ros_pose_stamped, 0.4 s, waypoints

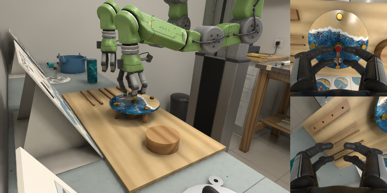R 480 -155 127, 0 0 -100, 51 86 0, 23, tips 19 -19 130, 18 19 131, -18 20 131, -18 -19 131. L 498 83 97, -9 1 -100, 1 100 1, 23, tips 19 19 131, 18 -20 131, -18 -19 131, -18 19 131. Base. Camera 851 661 340, -54 -76 -35, -83 56 6
right_pose: {position: {x: 0.4802, y: -0.1550, z: 0.1273}, orientation: {x: -0.266, y: -0.964, z: -0.001, w: 0.003}}
right_gripper: {position: 0.0227}
right_thumb: {thumb_x: 0.0189, thumb_y: -0.0192, thumb_z: 0.1305}
right_index: {index_x: 0.0184, index_y: 0.0195, index_z: 0.1308}
right_middle: {middle_x: -0.0184, middle_y: 0.0195, middle_z: 0.1307}
right_ring: {ring_x: -0.0184, ring_y: -0.0192, ring_z: 0.1309}
left_pose: {position: {x: 0.4977, y: 0.0828, z: 0.0974}, orientation: {x: -0.006, y: -0.999, z: -0.003, w: 0.044}}
left_gripper: {position: 0.0228}
left_thumb: {thumb_x: 0.0188, thumb_y: 0.0193, thumb_z: 0.1305}
left_index: {index_x: 0.0184, index_y: -0.0195, index_z: 0.1306}
left_middle: {middle_x: -0.0184, middle_y: -0.0191, middle_z: 0.1306}
left_ring: {ring_x: -0.0184, ring_y: 0.0189, ring_z: 0.1307}
base: {forward: 0.0000, left: 0.0000, turn_left: 0.000}

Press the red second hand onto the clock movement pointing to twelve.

right_pose: {position: {x: 0.4799, y: -0.1551, z: 0.1275}, orientation: {x: -0.266, y: -0.964, z: -0.002, w: 0.002}}
right_gripper: {position: 0.0230}
right_thumb: {thumb_x: 0.0188, thumb_y: -0.0189, thumb_z: 0.1305}
right_index: {index_x: 0.0184, index_y: 0.0203, index_z: 0.1308}
right_middle: {middle_x: -0.0184, middle_y: 0.0195, middle_z: 0.1311}
right_ring: {ring_x: -0.0184, ring_y: -0.0198, ring_z: 0.1313}
left_pose: {position: {x: 0.4906, y: 0.1534, z: 0.1560}, orientation: {x: 0.089, y: -0.996, z: 0.001, w: 0.028}}
left_gripper: {position: 0.0230}
left_thumb: {thumb_x: 0.0188, thumb_y: 0.0197, thumb_z: 0.1305}
left_index: {index_x: 0.0184, index_y: -0.0198, index_z: 0.1305}
left_middle: {middle_x: -0.0184, middle_y: -0.0192, middle_z: 0.1305}
left_ring: {ring_x: -0.0184, ring_y: 0.0190, ring_z: 0.1306}
base: {forward: -0.0001, left: 0.0000, turn_left: 0.000}
